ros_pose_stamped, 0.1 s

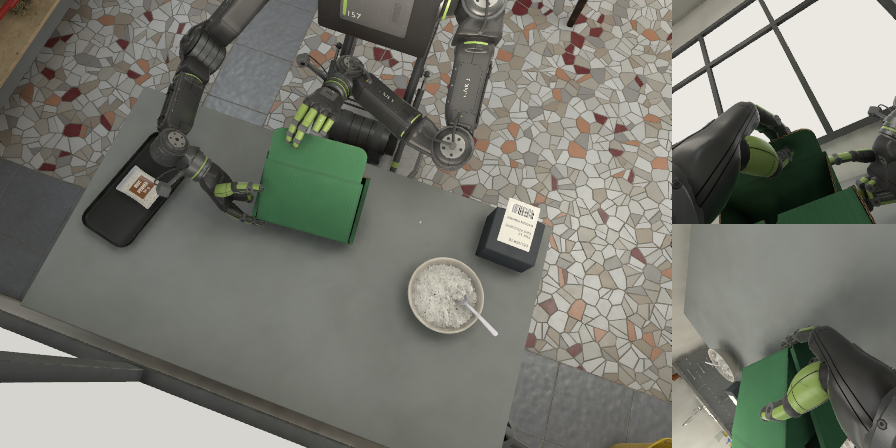R 584 -97 111, -13 99 4, 36 8 -93, 92, tips 15 -4 125, 25 99 125, 14 107 124, -10 40 66, -21 39 59. L 456 -57 212, 92 -18 -36, -37 -6 -93, 0, tips 17 -45 121, 24 -59 125, 6 -58 127, -10 -43 56, -22 -42 51. Base. Camera 893 154 1134, -30 -7 -95, -34 94 4
right_pose: {position: {x: 0.5842, y: -0.0969, z: 0.1115}, orientation: {x: -0.671, y: -0.176, z: -0.088, w: 0.715}}
right_gripper: {position: 0.0918}
right_thumb: {thumb_x: 0.0150, thumb_y: -0.0042, thumb_z: 0.1245}
right_index: {index_x: 0.0245, index_y: 0.0986, index_z: 0.1250}
right_middle: {middle_x: 0.0136, middle_y: 0.1067, middle_z: 0.1237}
right_ring: {ring_x: -0.0099, ring_y: 0.0404, ring_z: 0.0660}
right_little: {little_x: -0.0210, little_y: 0.0393, little_z: 0.0593}
left_pose: {position: {x: 0.4557, y: -0.0567, z: 0.2116}, orientation: {x: -0.563, y: 0.601, z: -0.462, w: 0.330}}
left_gripper: {position: 0.0000}
left_thumb: {thumb_x: 0.0174, thumb_y: -0.0452, thumb_z: 0.1207}
left_index: {index_x: 0.0243, index_y: -0.0591, index_z: 0.1252}
left_middle: {middle_x: 0.0061, middle_y: -0.0578, middle_z: 0.1268}
left_ring: {ring_x: -0.0102, ring_y: -0.0430, ring_z: 0.0557}
left_little: {little_x: -0.0219, little_y: -0.0416, little_z: 0.0507}
base: {forward: 0.0000, left: 0.0000, turn_left: 0.000}

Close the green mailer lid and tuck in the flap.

right_pose: {position: {x: 0.5765, y: -0.0948, z: 0.1100}, orientation: {x: -0.669, y: -0.187, z: -0.081, w: 0.715}}
right_gripper: {position: 0.0786}
right_thumb: {thumb_x: 0.0150, thumb_y: -0.0041, thumb_z: 0.1245}
right_index: {index_x: 0.0236, index_y: 0.0970, index_z: 0.1254}
right_middle: {middle_x: 0.0036, middle_y: 0.0997, middle_z: 0.1257}
right_ring: {ring_x: -0.0099, ring_y: 0.0399, ring_z: 0.0655}
right_little: {little_x: -0.0216, little_y: 0.0393, little_z: 0.0593}
left_pose: {position: {x: 0.4586, y: -0.0582, z: 0.1869}, orientation: {x: -0.571, y: 0.608, z: -0.451, w: 0.319}}
left_gripper: {position: 0.0060}
left_thumb: {thumb_x: 0.0173, thumb_y: -0.0392, thumb_z: 0.1217}
left_index: {index_x: 0.0243, index_y: -0.0641, index_z: 0.1252}
left_middle: {middle_x: 0.0051, middle_y: -0.0608, middle_z: 0.1258}
left_ring: {ring_x: -0.0105, ring_y: -0.0423, ring_z: 0.0560}
left_little: {little_x: -0.0215, little_y: -0.0416, little_z: 0.0508}
base: {forward: -0.0001, left: 0.0000, turn_left: 0.000}
